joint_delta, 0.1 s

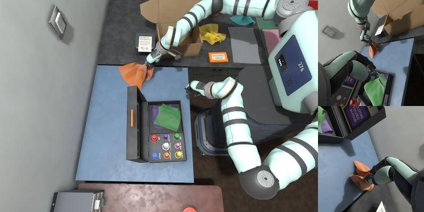R joints 67 46 -59 85 68 -70 48, 619 -161 125, 8 -16 -98, 91 42 0, 0, tips 11 33 105, 18 38 104, 4 41 106. L joints 80 51 -75 127 65 -76 89, 432 26 181, 7 -5 -100, -82 57 -9, 10, tips 13 -28 104, 18 -51 105, 4 -50 105. Torso joints 265. Base. Camera 601 379 870, -2 -39 -92, -100 1 2

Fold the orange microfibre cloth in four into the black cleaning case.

R503516507527514484519500t505528486i497486492m500490494 L500500500499500500499501t500500500 B500500500
